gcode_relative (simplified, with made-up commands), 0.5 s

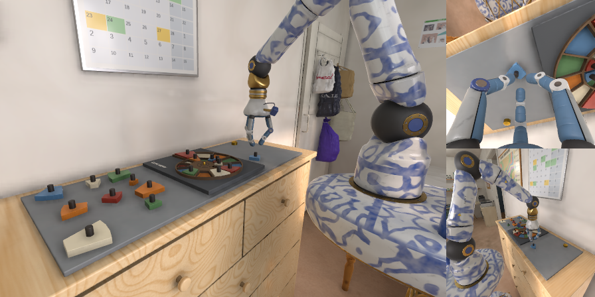R 452 0 81, 0 1 -100, 77 63 0, 23, tips 0 -20 146, 17 10 147, -18 10 147. Base. Camera 26 662 266, 63 -73 -27, -75 -66 2

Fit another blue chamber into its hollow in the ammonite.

G91 G1 X1.2 Y-8.0 Z-5.3 A-0.1 B0.2 C0.4 S23.3
